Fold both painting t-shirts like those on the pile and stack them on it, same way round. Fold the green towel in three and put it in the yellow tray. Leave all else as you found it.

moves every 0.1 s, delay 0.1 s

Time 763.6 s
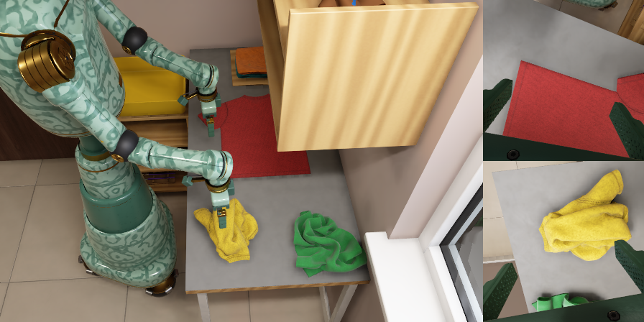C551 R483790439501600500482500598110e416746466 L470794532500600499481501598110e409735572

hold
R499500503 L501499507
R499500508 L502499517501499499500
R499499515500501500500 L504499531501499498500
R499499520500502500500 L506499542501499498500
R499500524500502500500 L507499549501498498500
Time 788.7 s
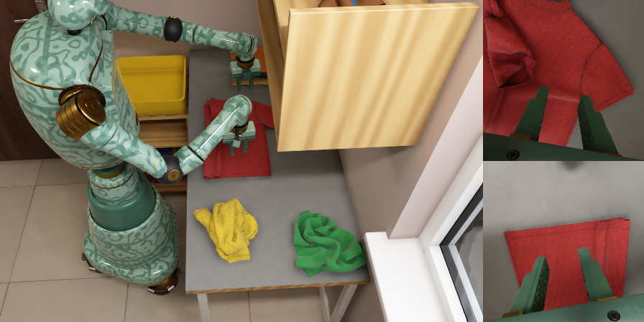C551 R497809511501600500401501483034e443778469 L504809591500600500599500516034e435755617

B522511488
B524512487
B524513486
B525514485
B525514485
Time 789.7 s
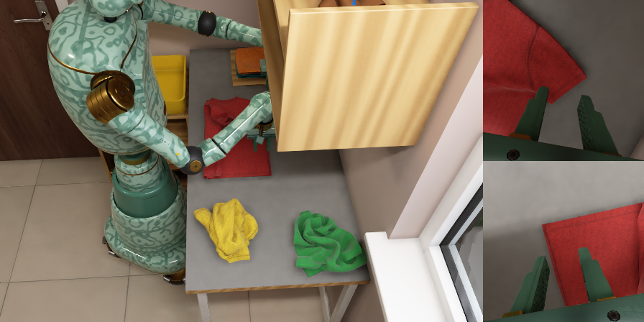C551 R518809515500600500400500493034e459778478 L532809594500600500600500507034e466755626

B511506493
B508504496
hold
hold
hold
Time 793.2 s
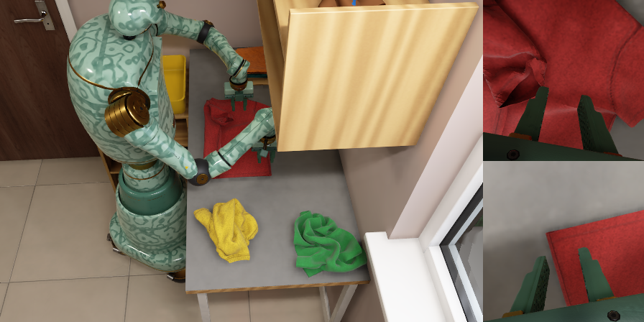C551 R522826516500600500400500494034e463799483 L495829584501600500600499505034e461781647

L472510494
L475514494
L483521496
L490526498
L496523499
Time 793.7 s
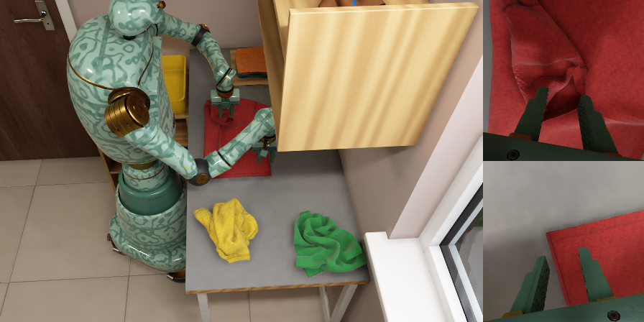C551 R522826516500600500400500494034e463799483 L483837581500600500600500505034e456786648

L498517500
L500509500
hold
hold
hold
L499499500500500500493
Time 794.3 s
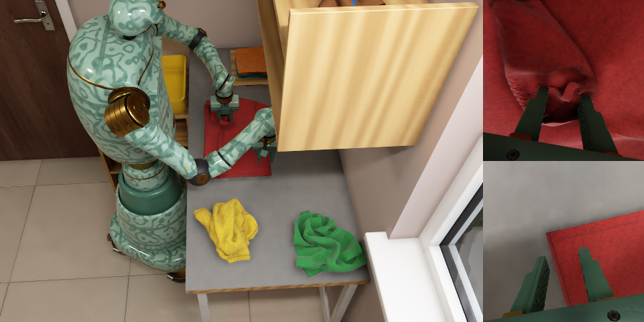C551 R522826516500600500400500494034e463799483 L482843581500600500600500505034e453789647

hold
L500500500500500500493
hold
L500500500500500500493
hold
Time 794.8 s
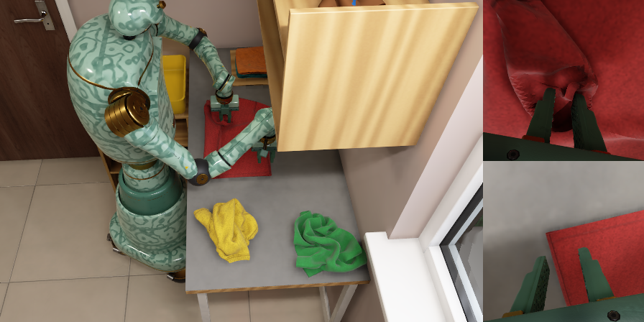C551 R522826516500600500400500494034e463799483 L482843581500600500600500505020e453789647

L499499500500500500495
hold
L500500500500500500497
hold
hold
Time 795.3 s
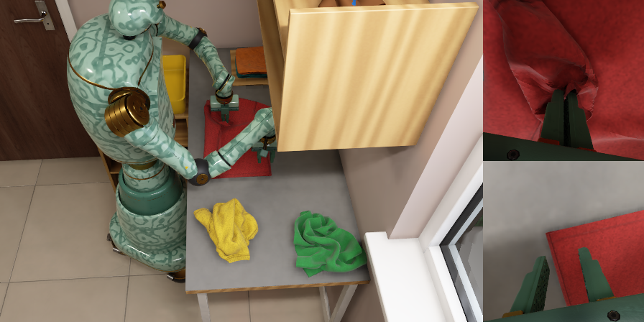C551 R522826516500600500400500494034e463799483 L482843581500600500600500505003e453789647

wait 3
L502497500
L504495500
L507493500
L509493501e503499498
L512495501
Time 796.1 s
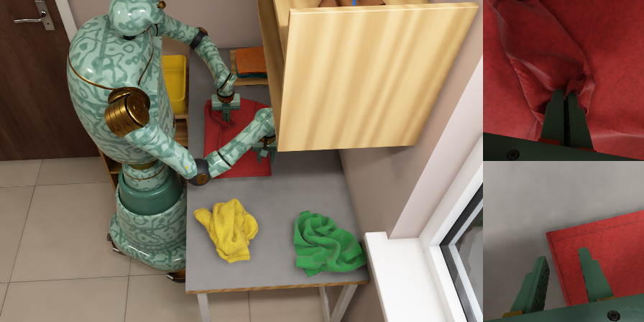C551 R522826516500600500400500494034e463799483 L484842581500600500600500505003e454788647

L513498501
L513500501
L512502501
L510503500
L507503500
